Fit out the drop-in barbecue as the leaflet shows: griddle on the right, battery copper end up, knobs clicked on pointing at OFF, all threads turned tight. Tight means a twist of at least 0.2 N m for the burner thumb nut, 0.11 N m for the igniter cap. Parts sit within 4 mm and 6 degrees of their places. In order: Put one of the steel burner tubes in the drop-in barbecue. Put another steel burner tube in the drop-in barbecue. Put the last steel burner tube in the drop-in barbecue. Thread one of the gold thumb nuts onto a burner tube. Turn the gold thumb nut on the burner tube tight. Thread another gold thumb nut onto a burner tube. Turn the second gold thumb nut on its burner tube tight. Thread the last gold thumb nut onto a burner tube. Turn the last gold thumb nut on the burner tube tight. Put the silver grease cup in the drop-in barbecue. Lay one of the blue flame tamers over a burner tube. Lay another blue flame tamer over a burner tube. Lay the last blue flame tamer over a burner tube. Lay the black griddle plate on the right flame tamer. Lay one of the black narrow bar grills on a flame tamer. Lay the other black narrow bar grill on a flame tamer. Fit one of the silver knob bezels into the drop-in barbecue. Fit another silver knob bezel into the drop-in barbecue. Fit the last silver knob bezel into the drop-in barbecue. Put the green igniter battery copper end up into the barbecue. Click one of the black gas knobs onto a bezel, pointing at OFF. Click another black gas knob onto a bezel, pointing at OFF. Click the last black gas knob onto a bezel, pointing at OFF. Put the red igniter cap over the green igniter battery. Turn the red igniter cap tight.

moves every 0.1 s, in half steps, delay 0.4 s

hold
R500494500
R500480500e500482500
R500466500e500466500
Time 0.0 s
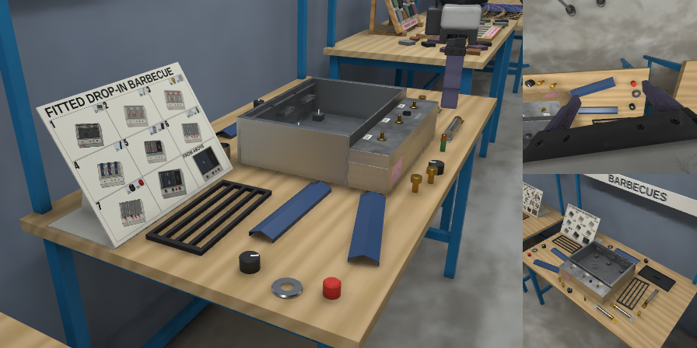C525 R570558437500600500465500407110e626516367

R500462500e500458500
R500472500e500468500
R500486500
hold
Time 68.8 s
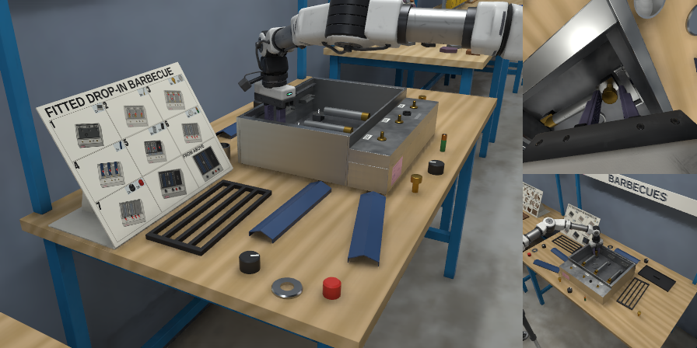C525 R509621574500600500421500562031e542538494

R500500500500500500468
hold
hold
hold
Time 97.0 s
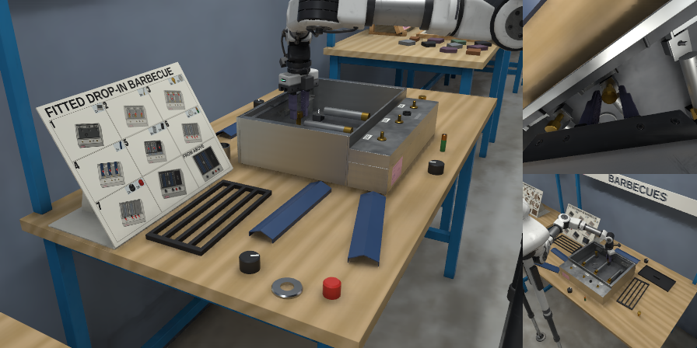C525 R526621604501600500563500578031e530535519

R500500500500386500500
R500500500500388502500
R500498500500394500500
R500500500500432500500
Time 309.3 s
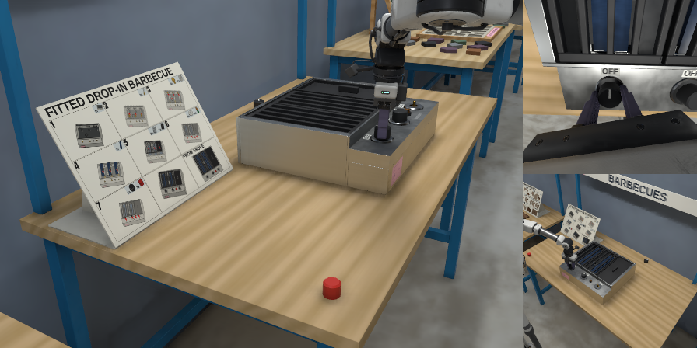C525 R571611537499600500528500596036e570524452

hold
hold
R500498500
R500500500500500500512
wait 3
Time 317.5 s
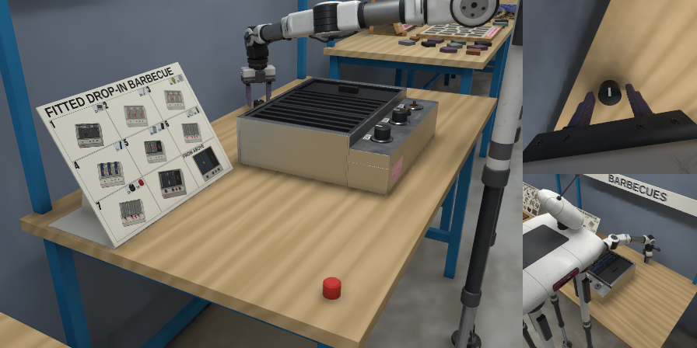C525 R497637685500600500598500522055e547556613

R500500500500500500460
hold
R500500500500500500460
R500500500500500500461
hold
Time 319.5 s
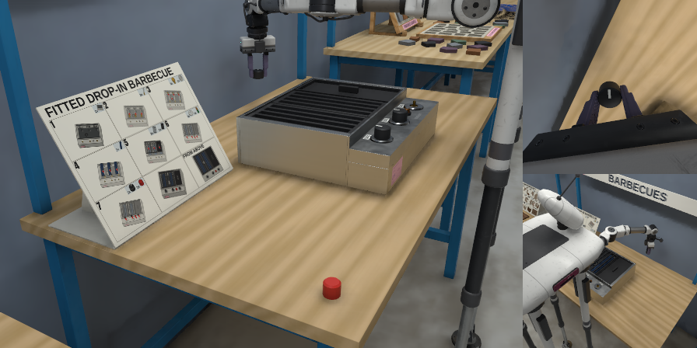C525 R497605685500600500598500522036e543538607

R500500502
hold
B499501500
B494503500
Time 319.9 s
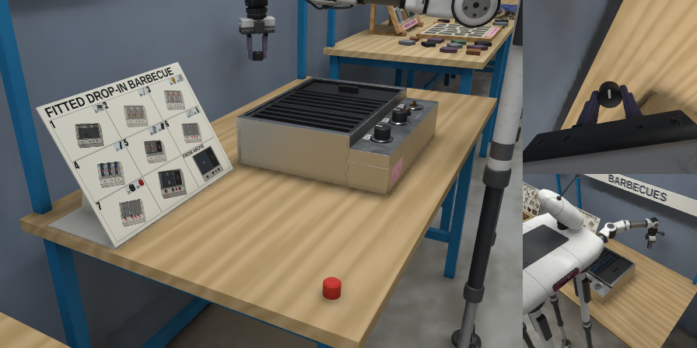C525 R497595684500600500598500522036e544534607

B484508499
B472514498
B461520497
B452524496
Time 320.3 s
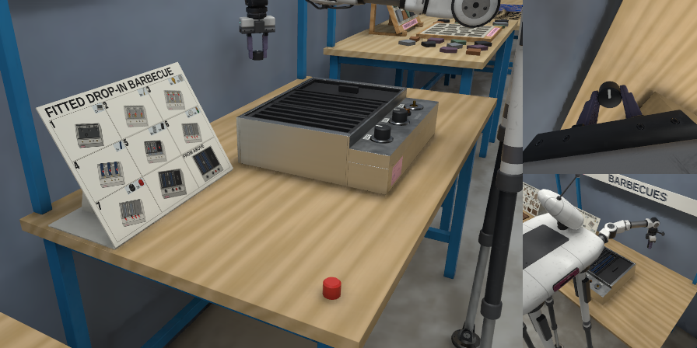C525 R497595684500600500598500522036e544534606

B446527495
B442529495
B441530496
B443529496
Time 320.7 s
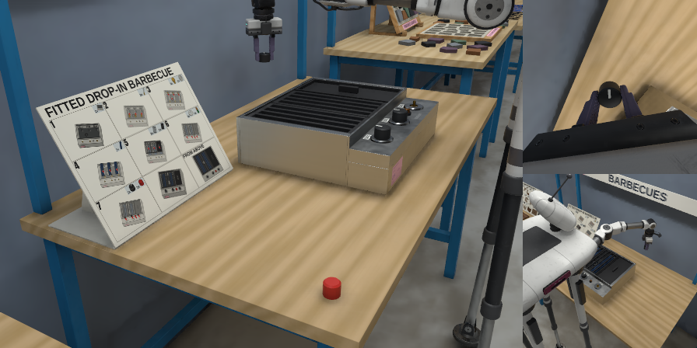C525 R506595674500600500598500521036e554534594

B447527496
B453523496
B462519497
B472514498
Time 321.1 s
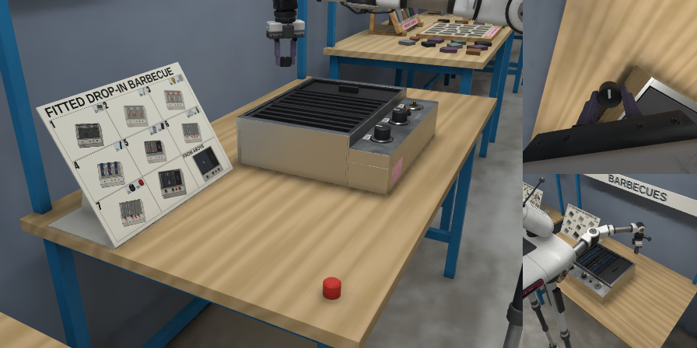C525 R521595656500600500598500520036e566534578

B484508499
hold
hold
hold
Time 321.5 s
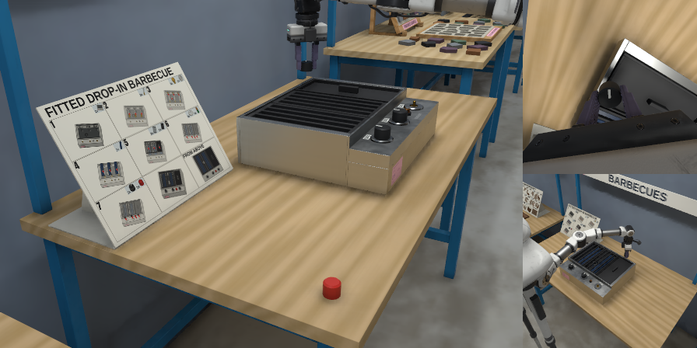C525 R535594639500600500598500519036e580534561

hold
hold
hold
hold
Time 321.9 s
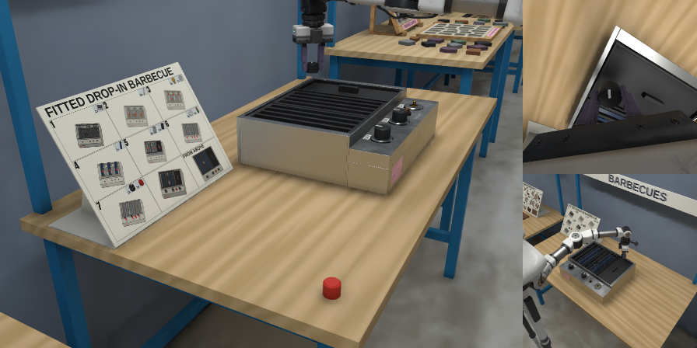C525 R538595636500600500598500519036e582534557

R520500489500490500500
R543498477500480500500
R569496462500470500500
R585496452500464498500
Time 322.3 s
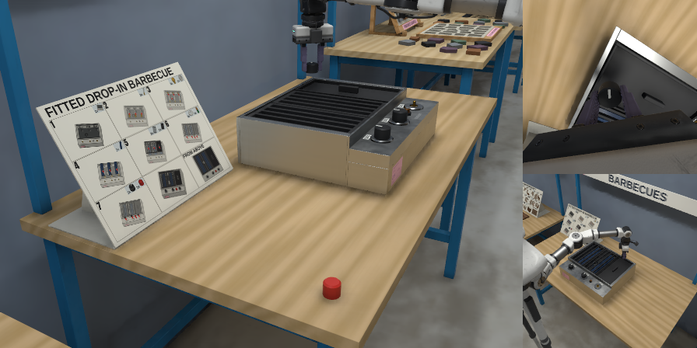C525 R538595636500600500598500519036e582534557

R595496447500460498500
R595496445500458498500
R597498447500456498500
R597498447500456498500
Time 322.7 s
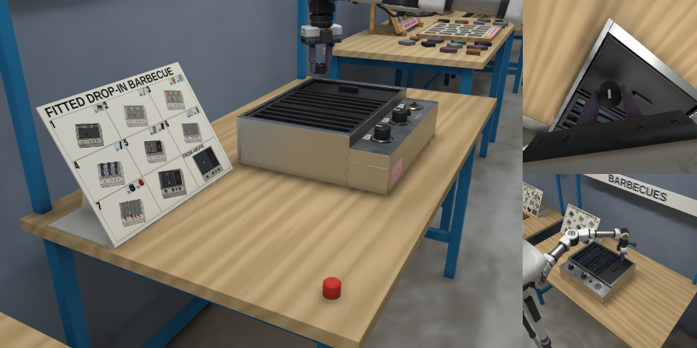C525 R548595630499600500594501534036e578529543

R597502447500458498500
R595508447500458498500
R595512449500458498500
R595516449500458498500
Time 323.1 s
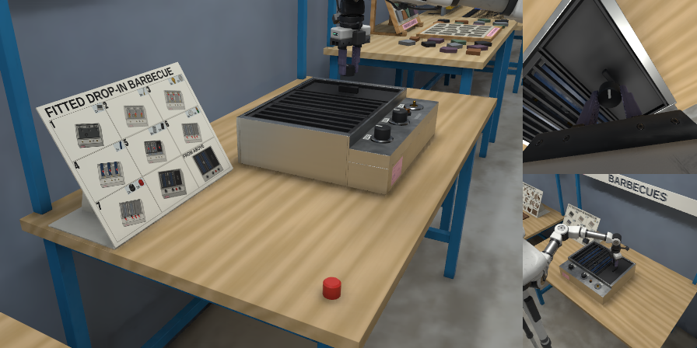C525 R568594619499600500579500561036e577523528

R593518449498460498500
R587522452498462498500
R567526464500470498500
R543530477500480500500
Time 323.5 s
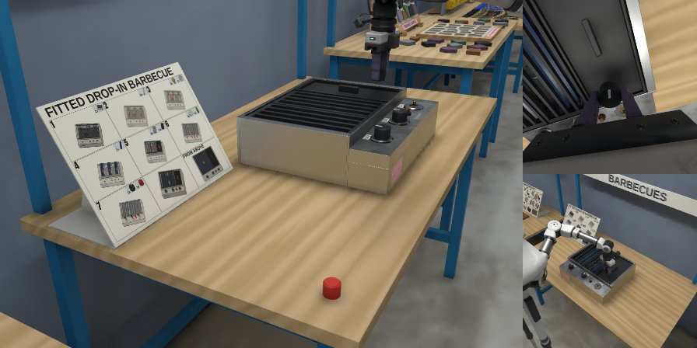C525 R588596608500600500557500582036e578518519

R520520489
hold
R500500500
hold
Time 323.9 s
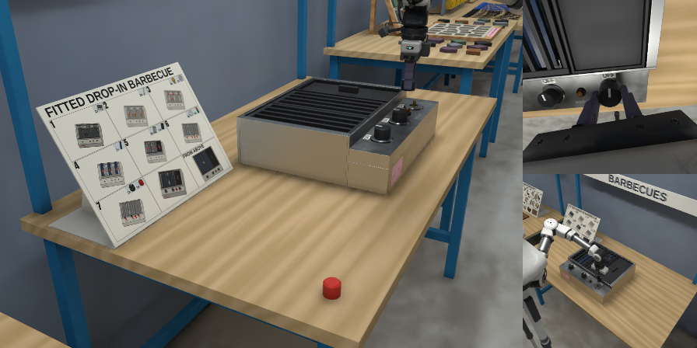C525 R604601599500600500535500594036e578517517

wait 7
R502514498500498500500
R504526494500496500500
R504528494
R504522498
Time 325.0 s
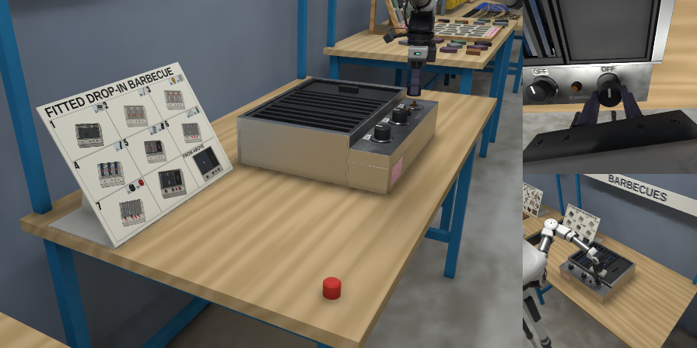C525 R606603598500600500533500594036e578517517

R502522500
R500522500
R500512500
R500506500
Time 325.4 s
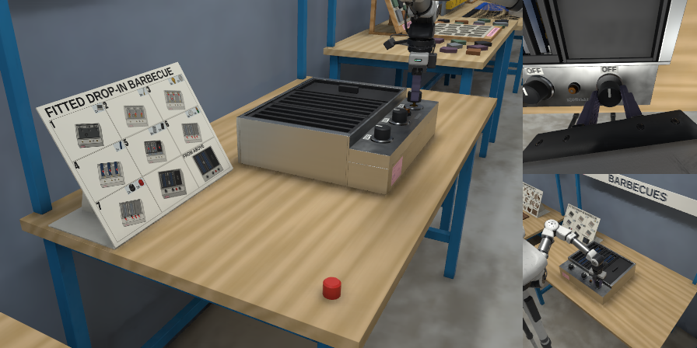C525 R606608597500600500532500595036e577519517

hold
hold
R500510500
R500516500
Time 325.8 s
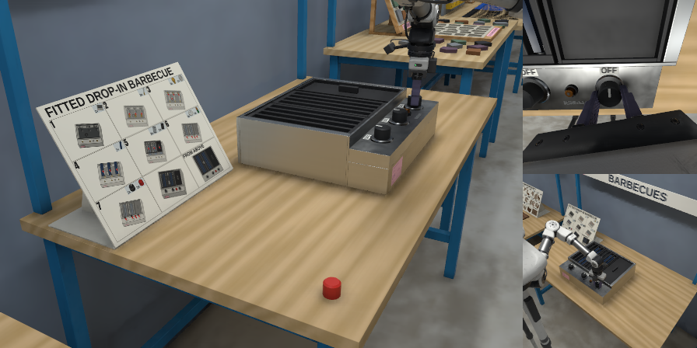C525 R606611598500600500532500595036e577521518

R500520500
R500522500
R500522500
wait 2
R500516500
R500510500
R500502500
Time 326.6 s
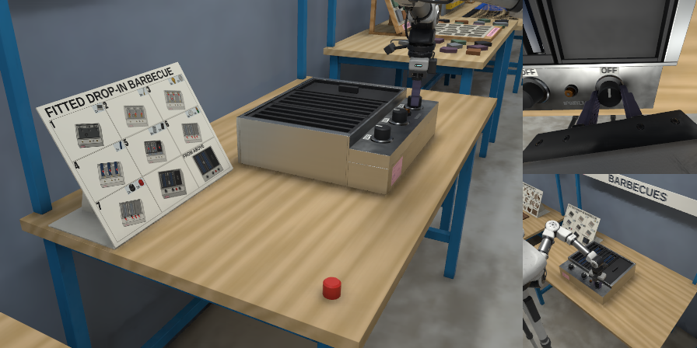C525 R606611597500600500532500595036e577521518

R500496500
R500494500
hold
hold
R500498500
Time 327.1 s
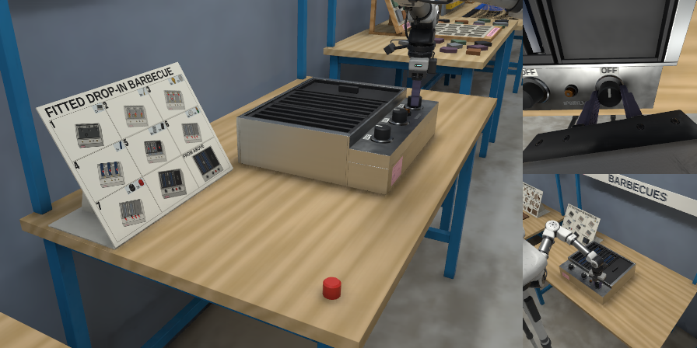C525 R606611597500600500532500595036e577521518

R500500500500500500511
hold
hold
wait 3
R500498500
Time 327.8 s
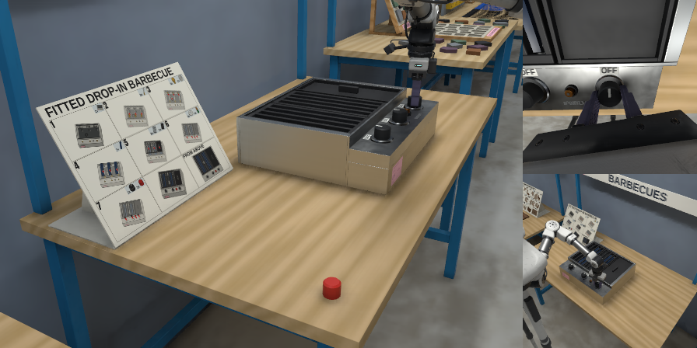C525 R606611597500600500532500595048e577521518

R498478498
R496456490
R481452458
R464464423
R453472403
R453476399
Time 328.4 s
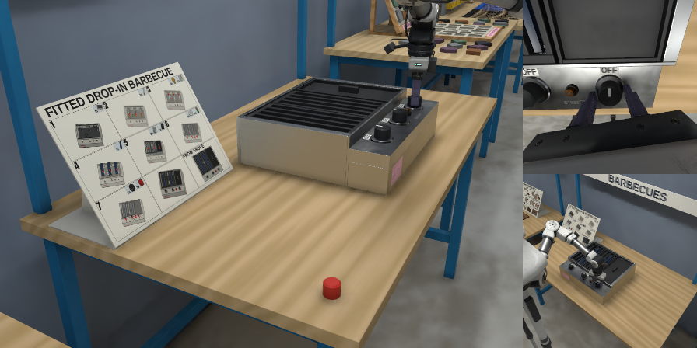C525 R606608597500600500532500595047e578518516

R453478399e543498381
R453482399e545528377
R453486397e551534385
R451490397
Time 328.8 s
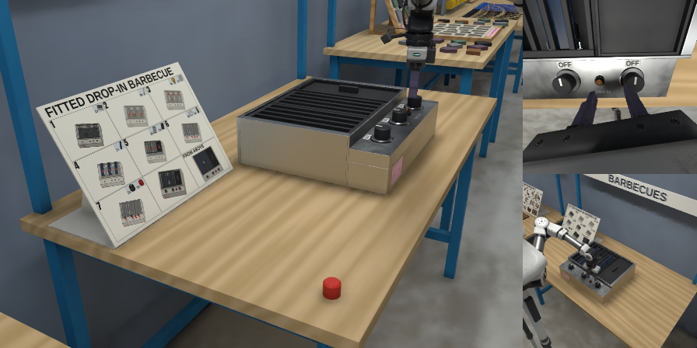C525 R599600581500600500532500595047e584513493

R451494397
R453498397
R453500397
R453500397
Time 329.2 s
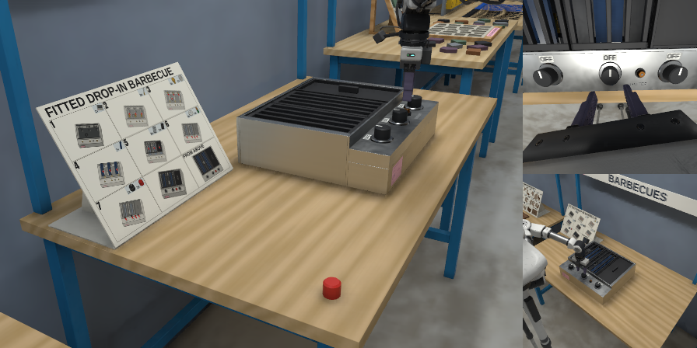C525 R589596560500600500532500595047e596517469

R453500397
R453500397
R453502397
R453502397e551518465
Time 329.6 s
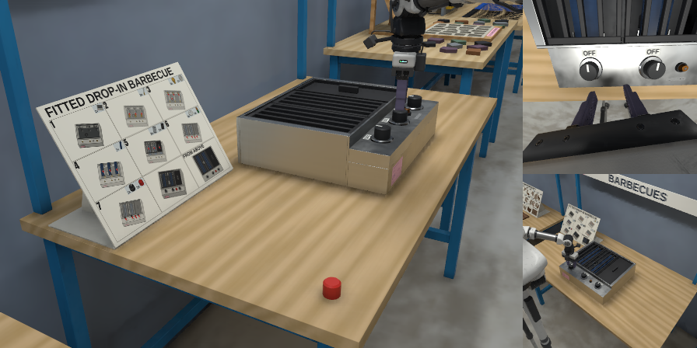C525 R579596538500600500532500595047e611518453

R453502397e545516471
R451504397e539512477
R453508397e534512481
R453512397
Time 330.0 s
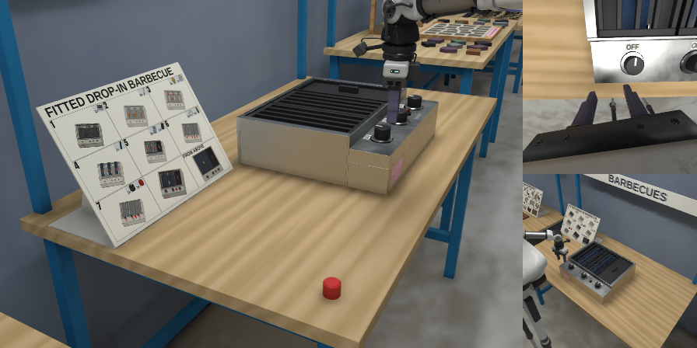C525 R569596517500600500532500595047e623520444

R453518399
R453524399
R455526401
R455530401
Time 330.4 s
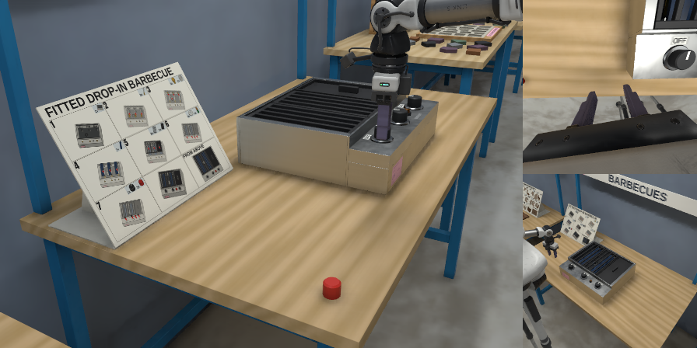C525 R560597495500600500532500595047e631523440

R455532401
R455532401
R455532403
R455530403
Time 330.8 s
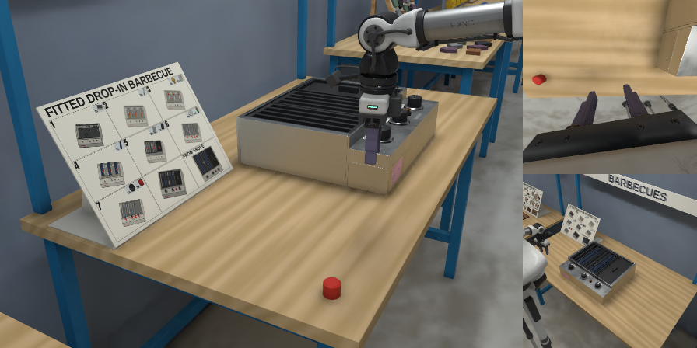C525 R550602474501600500532500595047e632528439

R455532403
R453530401
R453532403
R455532407
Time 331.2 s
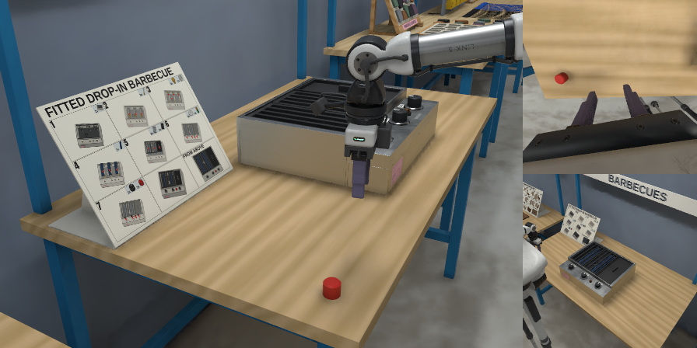C525 R541608453500600501532499595047e628535439

R466534431
R477534457498500500500
R487524480
hold
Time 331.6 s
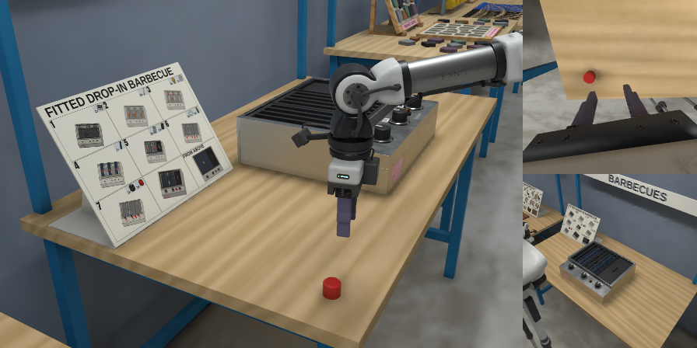C525 R532614434500600501532499595047e621540443

hold
hold
hold
R498520504
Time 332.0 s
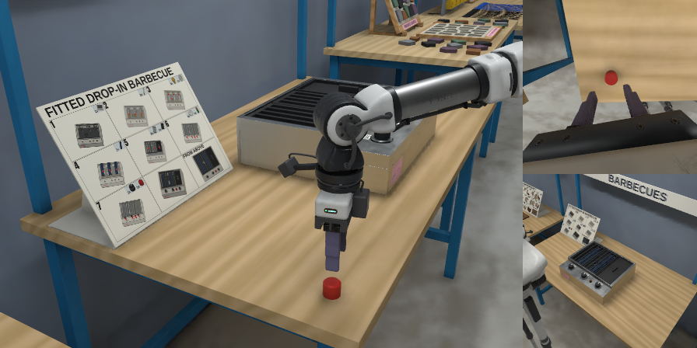C525 R527620423500600500532500595047e613546448

R496540510
R496558512
R496562508
R500554504
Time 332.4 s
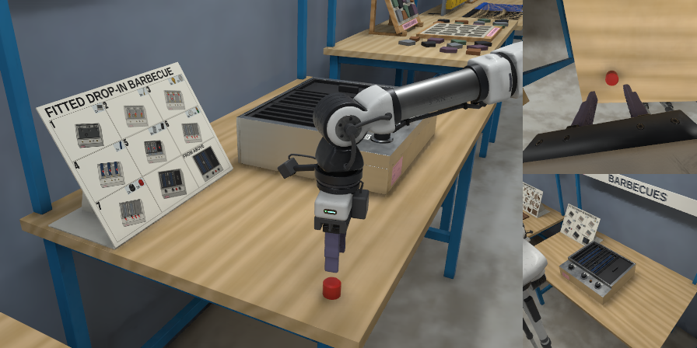C525 R527620424500600500532500595047e613547448

R500538502
R500520500
hold
hold
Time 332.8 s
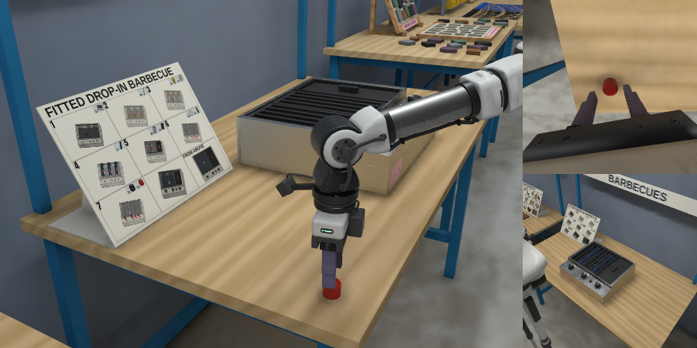C525 R526632425500600500532500595047e611553450

R500500500500500502460
R500500500500500500460
R500498500500500500460
hold
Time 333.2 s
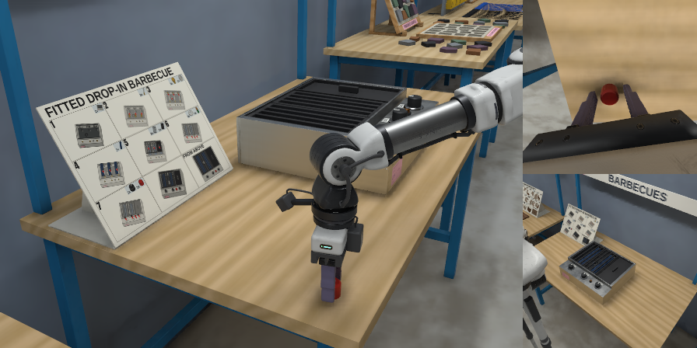C525 R526636425500600500532500595047e610555451

hold
R500500500500500500468
hold
hold
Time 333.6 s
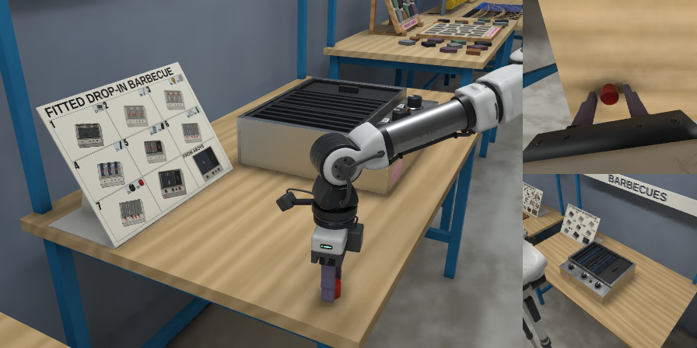C525 R526636426500600500532500595039e610555451

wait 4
R502476502
R506452512500498500500
R517440544500490500500
R534444575502484500500
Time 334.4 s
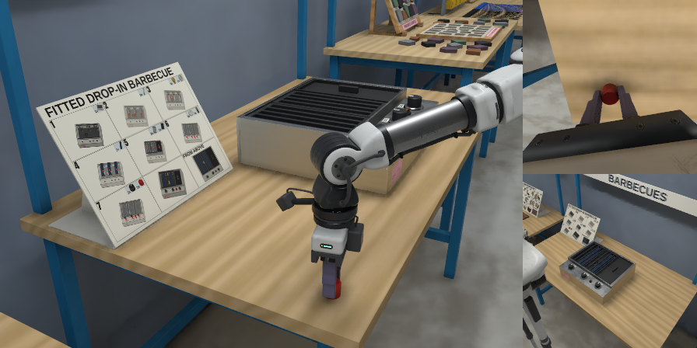C525 R526636426500600500532500595029e610555451

R543448593502482500500
R545450597502482500500
R543450599502482500500e541460479
R543450599502482498500e534466485
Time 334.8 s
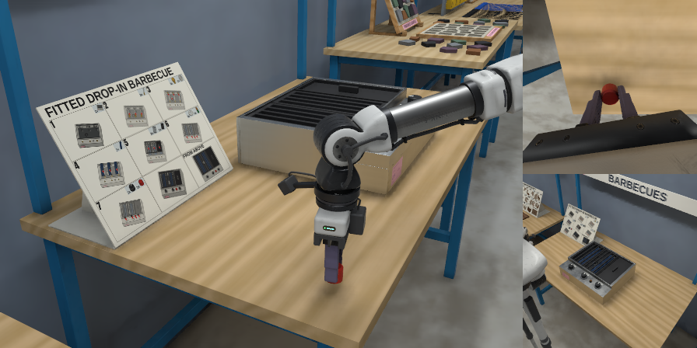C525 R529627432499600499528501596029e618546444

R543450599502480498500
R543450599502480498500
R545450599500482500500
R545450597500482500500
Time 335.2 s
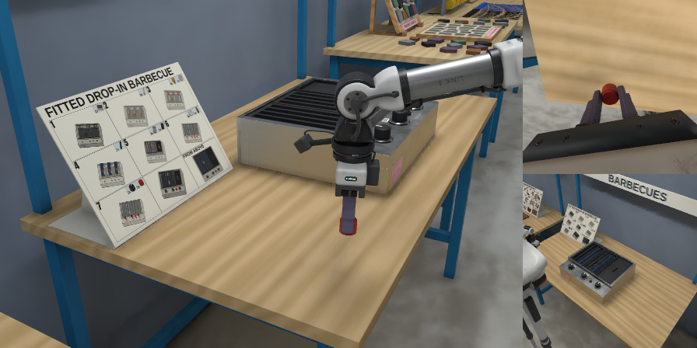C525 R538616452499600500515501599029e627537440

R545456601502480500500
R543462603502480498500
R545472605502480498500
R545478607502480500500
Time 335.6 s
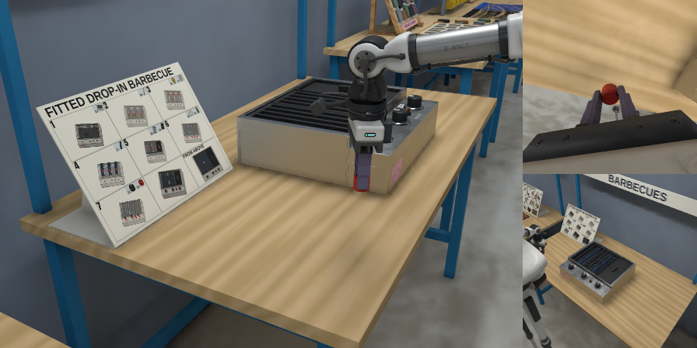C525 R548606472499600499501501600029e631528439

R547488609502480500500
R549494609500480500500
R549498607500480500500
R547500607502480498500
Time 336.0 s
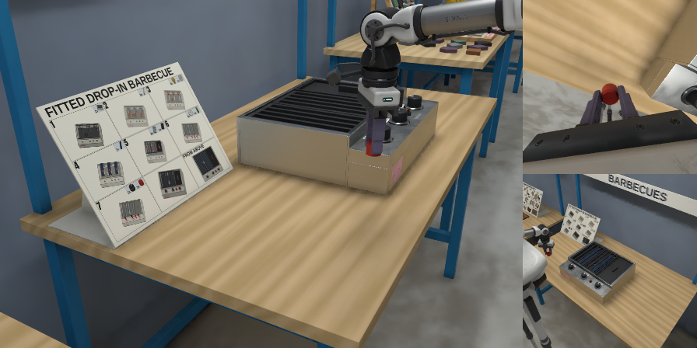C525 R557599494499600500487500599029e628522441

R547502609502480498500e443496538
R547502609500480500500e437496546
R549502607500478500500
R549502607502478500500
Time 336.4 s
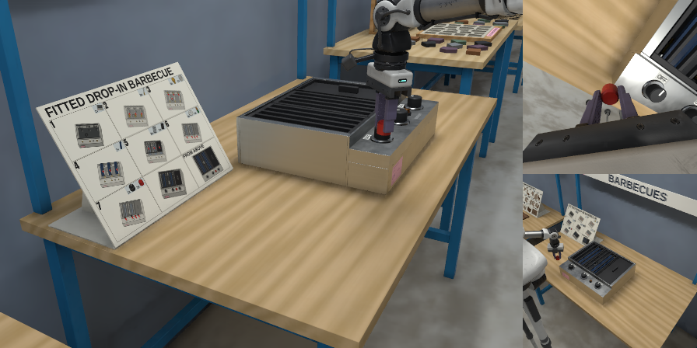C525 R567598516499600499472500596029e619518447

R549502607502480500500
R549502607500480500500
R549502607500480498500
R549504609502480498500
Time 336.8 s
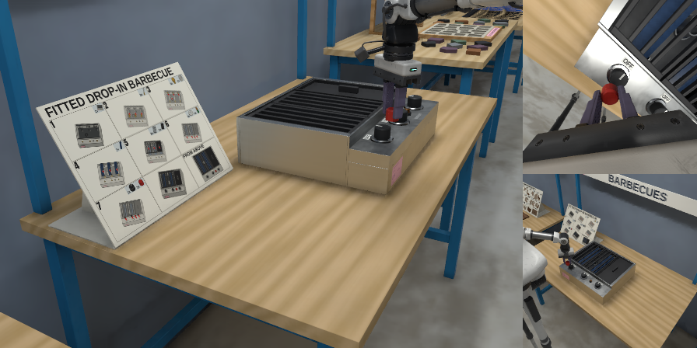C525 R577598539499600499458500591029e605517458

R549502607502478500500
R547504603500480500500
R536514581500484500500
R523522553502490500500e474520559
